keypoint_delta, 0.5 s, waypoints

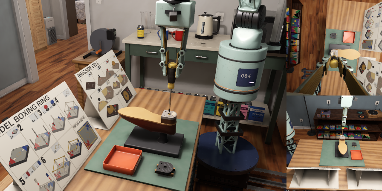R 110 334 914, 0 100 0, -94 0 33, 32. Base. Camera 1505, 0 43 90, 100 -1 0

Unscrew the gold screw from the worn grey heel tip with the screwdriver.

R501514499469501510529501489
